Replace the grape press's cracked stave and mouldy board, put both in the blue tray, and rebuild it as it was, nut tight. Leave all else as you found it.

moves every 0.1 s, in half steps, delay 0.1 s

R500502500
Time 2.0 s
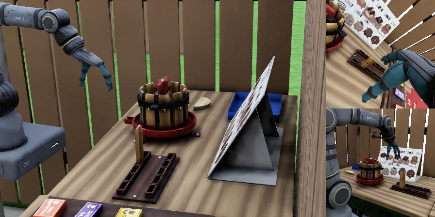C521 R445607586500600500591500459081t513490603i518589604m503590605e349563627

R500498500
R500490500e500488500
R500476498e500472500
R502462498e500456500
R500450498e500450500
R500440500e502448500
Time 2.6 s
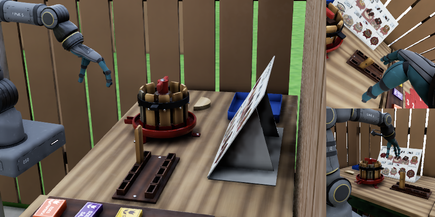C521 R445602585500600500591500459081t513490603i518589604m503590605e349557627

R500442500e500448500
R502446500e500448500
R502452500e500448500
R500452500e500448500
R500452500e500448500
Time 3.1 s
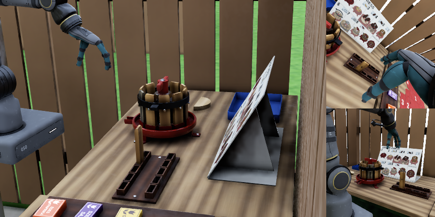C521 R445589586500600500591500459081t513490603i518589604m503590605e349545627

R500450498e500448500
R500448498e500448500
R500450498e500448500
R500452500e500448500
R502452500e500448500
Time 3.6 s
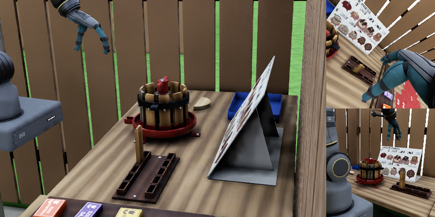C521 R445577585500600500591500459081t513490603i518589604m503590605e349534627

R502452500e500448500
R500452500e500448500
R500460498e500448500
R500470498e500456500
hold
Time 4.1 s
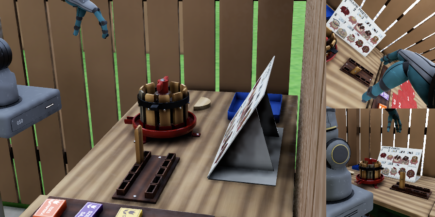C521 R445566586500600500591500459081t513490603i518589604m503590605e349522627

hold
hold
hold
hold
B500503501
B501513506
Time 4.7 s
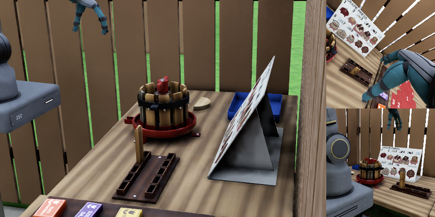C521 R445565585500600500591500459081t513490603i518589604m503590605e349521627

B502527512
B503541518
B503552523
B503558526
B503559527
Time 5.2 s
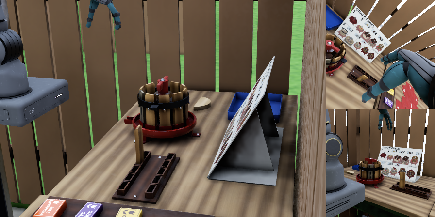C521 R456565608500600500594500465081t513490603i518589604m503590605e359521647

B503556525
B502549522
B502539517
B501525511
R500502496
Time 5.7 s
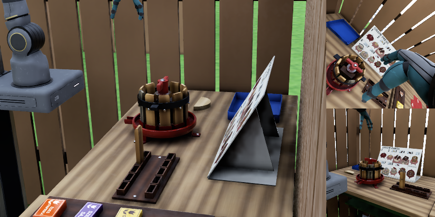C521 R469565641500600500596500472081t513490603i518589604m503590605e368521669

hold
hold
hold
hold
hold
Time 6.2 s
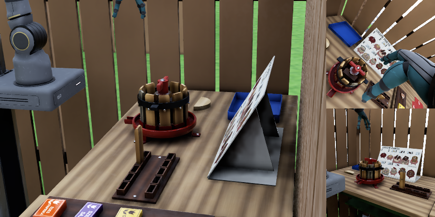C521 R469565642500600500596500472081t513490603i518589604m503590605e368521669

R516508501500514500500
R532518502500526500500
R558540502498536502500
R576560501498538502500
R586580500498538502500
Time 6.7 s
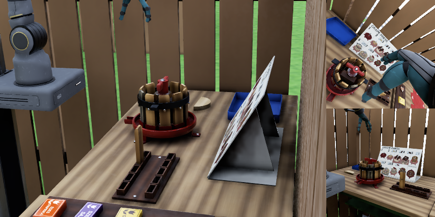C521 R477571642499600499589501455081t513490603i518589604m503590605e377521668

R586590498498536502500
R580598496498534500500
R574604497498532500500
R566610499496534498500
R558612500496536496500
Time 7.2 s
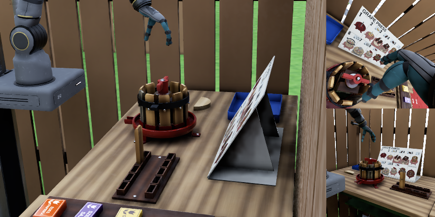C521 R495592642497600499574502433081t513490603i518589604m503590605e399524663

R546606505493538492500
R535596510493540488500
R521574515491538487500
R509550517491532487500
R503526512493522492500
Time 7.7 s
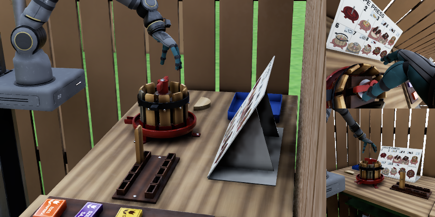C521 R502611645504600493551492414081t513490603i518589604m503590605e414532665

R498512506498510496500
R500504500
hold
hold
hold
hold
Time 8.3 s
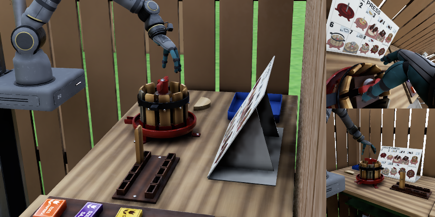C521 R502612645504600492548491413081t513490603i518589604m503590605e415532666

R500504500
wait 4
R500502498t515507502i501506498m500503500
Rt540533497i502517491m500513497
Rt550558483i503524485m500527490
Rt532575466i504526480m500527488
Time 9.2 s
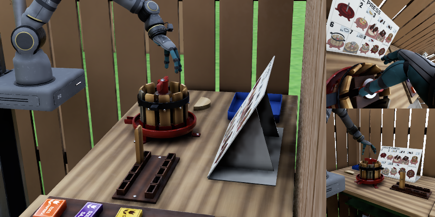C521 R502612645504600492548491413079t541507604i519599600m503598604e415532666

Rt497569462m500524484
Ri502508491m500513490
Rt488517490i500501498m500506495
Rt496502500i497491509m500495505
Rt496489508i492466522m500463518
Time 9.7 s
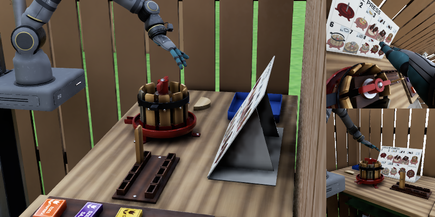C521 R502612645504600492548491413027t552583565i522619583m503627588e415532666

Rt488478510i493439523m500424504
Rt478467505i496434512m502421471
Rt472464494i499456501m503450459
Rt479474493m502484471
Rt489486495i500495499
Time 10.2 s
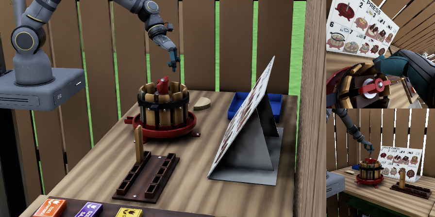C521 R502612645504600492548491413000t527547571i514547606m505538570e415532666

Rt495495498i500497499m500499495
R500506500t497497499i500496499m500500497
R500526498t498498499
R500548498i500497499
R500558498i500499500
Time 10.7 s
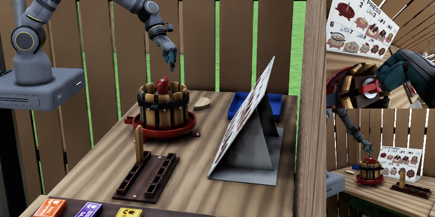C521 R502614645504600492549491413000t518537568i514541605m505537563e417533667

R498554500
R494536506
R489520513
R485506517
R481502517
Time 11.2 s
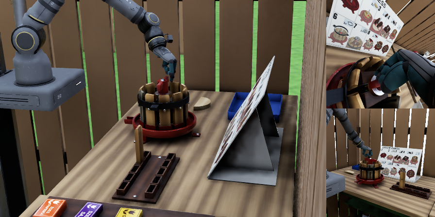C521 R501623646504600492548491413000t518537567i514541605m505537563e418535668

R477502516
R475502514i500499500
R467502512
R463500509
R452500499
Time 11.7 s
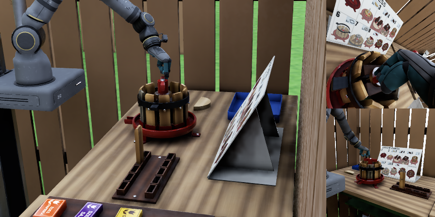C521 R496623649505600492548491413000t518537567i514540605m505537563e414532669

R445500488i500499500
R440502468
R444502452
R461502433
R484500423i500501500
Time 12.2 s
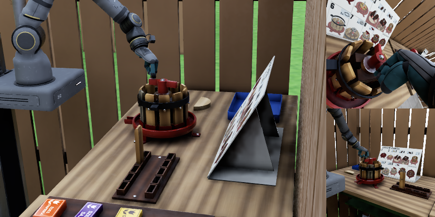C521 R484622644505600492549491413000t518537567i515539604m505537563e406527667

R512502423
R535502429i500502501
R556502448i499503501
R570500467
R578500494
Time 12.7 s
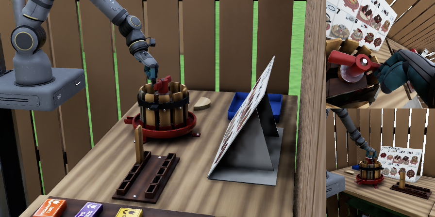C521 R489622629504600492548491413000t518537567i515539604m505537563e412531664

R576500521
R563502546
R545502565
R519500575
R496500579i499503501
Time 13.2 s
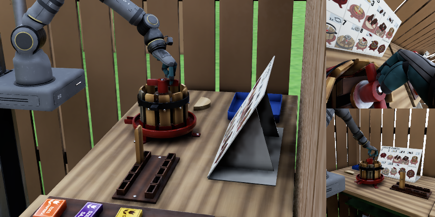C521 R503622636504600492548491413000t517537567i515539604m505537563e420536666

R467500571
R446500556i499503501
R430502533
R422502508i500499500
R424502479i500498499
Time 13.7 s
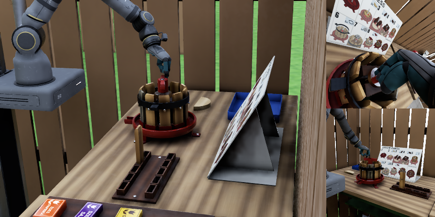C521 R494621649505600492549491413000t517537567i514543606m505537563e412530670

R433500459i500497499
R454502439
R475502426i500499500
R502502422i500498500
R527500424i500499500
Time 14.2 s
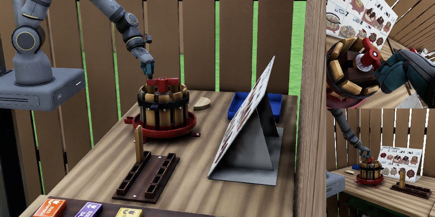C521 R483621638505600492548491413000t517537567i515539604m505537563e406527667

R550500440i500501500
R567502459
R577502486
R577502512i499504502
R567502539i499505502
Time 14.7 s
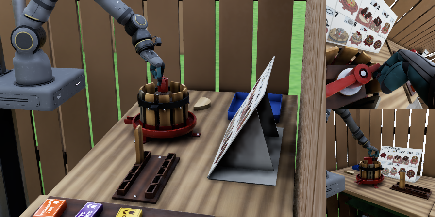C521 R497621629504600492548491413000t517537568i515538604m505537563e415533664

R552500560i499503501e531522508
R527500572i500501500
R507500574
R496502554
hold
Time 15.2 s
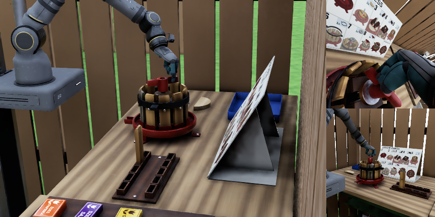C521 R503621643504600492548491413000t517537567i515540604m505537563e419535667

Ri500501500
hold
hold
R479502518
R456500535
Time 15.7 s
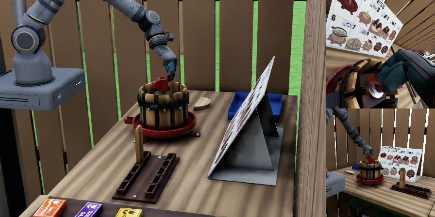C521 R502621645504600492548491413000t517537567i515539604m505537563e418535668

R432500535
R423500518
R423502489
R429502465i499502501
R448502442
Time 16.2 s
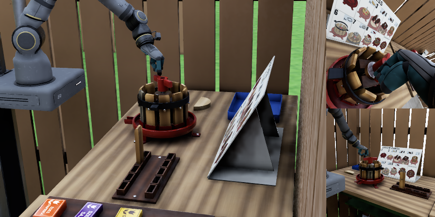C521 R486620647505600492549491413000t517537567i515538604m505537563e408528669

R467500428i499504501
R494500422i499504501
R519500424
R545502435
R563502453i499505501
